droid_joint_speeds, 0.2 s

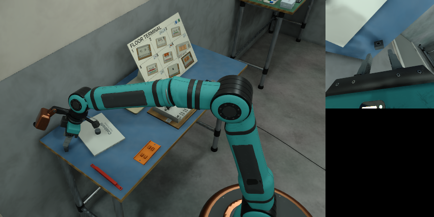R joints -18 15 94 16 47 -36, 836 294 66, 34 32 -89, -71 71 -1, 46. Camera 47 754 1010, 40 -61 -69, -83 -55 0

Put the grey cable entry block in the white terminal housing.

[0.00, 0.01, 0.03, 0.02, -0.03, -0.03, 0.58]
